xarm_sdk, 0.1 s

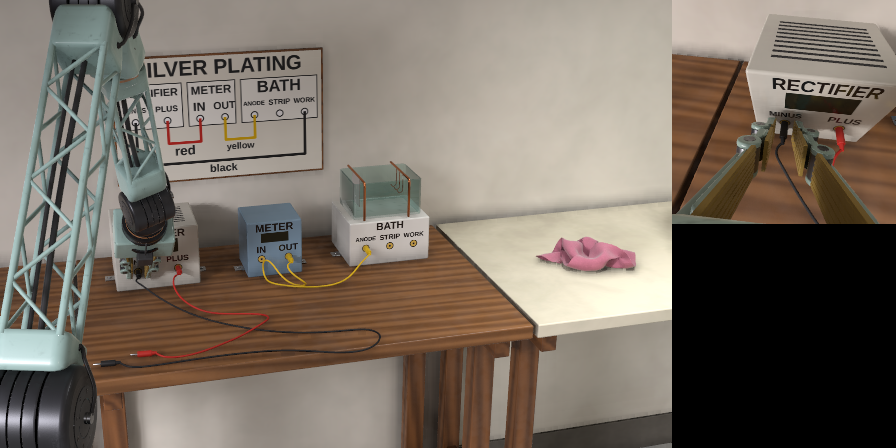R 873 262 67, 61 40 -69, 50 -86 -5, 27. Base. Camera -991 -697 948, 90 24 -35, 26 -97 0
arm.set_servo_cartesian([872.7, 261.8, 66.9, -175.6, -46.3, 26.9])
arm.set_gripper_position(130)
base.move(0.0, 0.0, 0.0)

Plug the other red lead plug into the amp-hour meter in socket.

arm.set_servo_cartesian([865.4, 256.7, 73.9, -175.5, -46.3, 26.9])
base.move(0.0, -0.1, 0.0)
